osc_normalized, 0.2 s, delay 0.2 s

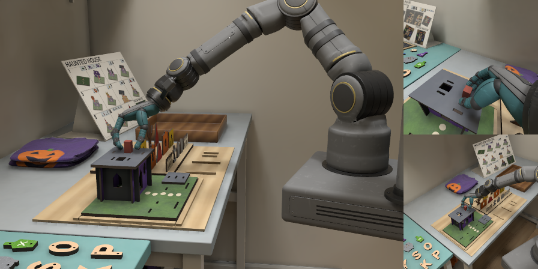R 545 172 123, -14 53 -84, 97 26 0, 30, tips 13 18 105, 18 60 105, 3 61 105. Base. Camera -94 1107 415, 42 -88 -23, -90 -43 -1

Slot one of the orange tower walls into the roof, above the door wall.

[0.022, -0.096, 0.084, -0.062, -0.010, 0.001, 0.52, -0.001, 0.045, 0.000, 0.000, -0.040, 0.000, 0.000, -0.032, 0.000, 0.000, 0.000, 0.000]
